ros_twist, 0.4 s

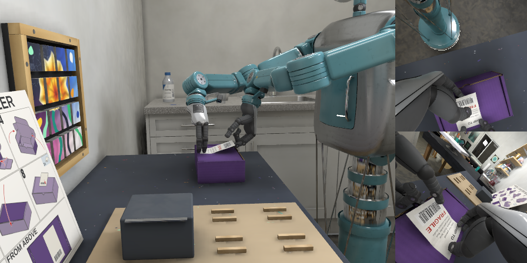R 592 -10 81, 1 1 -100, 14 99 1, 38, tips 16 21 124, 21 74 125, 4 74 126. L 498 0 100, 84 32 -43, 42 11 90, 11, tips 15 -29 124, 15 -67 126, 6 -44 74. Base. Camera 782 998 322, -17 -97 -18, -98 18 -2

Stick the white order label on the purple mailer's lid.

right_twist: {linear: {x: 0.000, y: 0.000, z: 0.000}, angular: {x: 0.00, y: 0.00, z: 0.00}}
right_gripper: {position: 0.037}
right_thumb: {thumb_x: -0.003, thumb_y: -0.002, thumb_z: 0.000}
right_index: {index_x: 0.000, index_y: 0.000, index_z: 0.000}
right_middle: {middle_x: 0.000, middle_y: 0.000, middle_z: 0.000}
left_twist: {linear: {x: -0.053, y: 0.017, z: 0.003}, angular: {x: -0.02, y: -0.03, z: 0.00}}
left_gripper: {position: 0.009}
left_thumb: {thumb_x: 0.000, thumb_y: 0.000, thumb_z: 0.000}
left_index: {index_x: 0.000, index_y: 0.000, index_z: 0.000}
left_middle: {middle_x: 0.000, middle_y: 0.000, middle_z: 0.000}
cmd_vel: {linear: {x: 0.000, y: 0.000}, angular: {z: 0.000}}
